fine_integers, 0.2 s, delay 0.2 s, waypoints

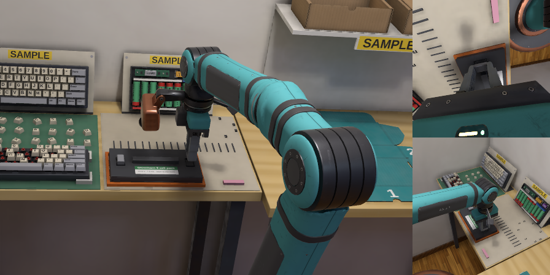R 442 -65 56, 0 0 -100, -94 35 0, 27. Camera -721 669 917, 72 -47 -51, -49 -86 12
44186,-6490,5645,-17905,25779,-7,2671

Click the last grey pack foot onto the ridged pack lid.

44140,-6483,5144,-17964,25735,-88,0
